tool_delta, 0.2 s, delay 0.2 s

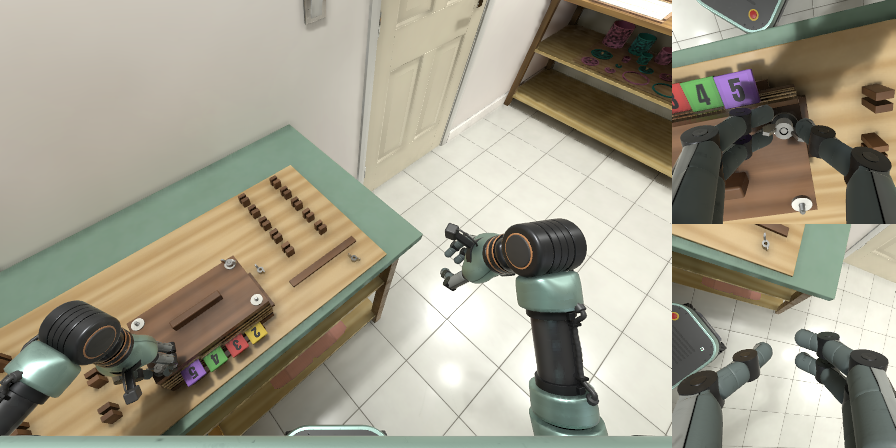R 227 576 315, -16 91 39, 53 -26 81, 19, tips 0 -19 146, 12 18 147, -12 17 147. L -354 698 146, 0 100 0, -90 0 -44, 19, tips 0 19 145, 12 -17 147, -12 -17 146. Base. Head 0 54. Camera 1641, 0 81 58, 100 0 0

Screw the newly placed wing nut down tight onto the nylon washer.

R500500500500500500499t500500500i500500500m500500500 L500502500500500540499t500499501i500499500m500501500
